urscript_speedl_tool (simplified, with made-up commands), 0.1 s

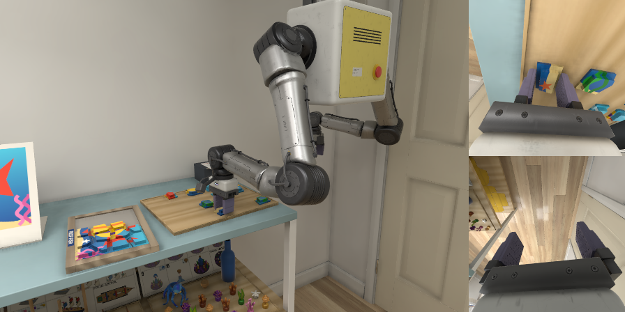R 381 347 1493, 0 100 0, 77 0 64, 94. L -43 400 969, 0 100 0, -62 0 78, 38. Base. Camera 1287, 0 23 97, 100 2 0

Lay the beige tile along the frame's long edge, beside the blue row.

right: speedl(in_tool([0.000, 0.000, 0.000, 0.00, 0.00, 0.00]), a=5)
right: rq_move(0)
left: speedl(in_tool([0.000, 0.000, 0.000, 0.03, 0.00, 0.00]), a=5)
left: rq_move(199)
set_base([0.000, 0.000, 0.00])
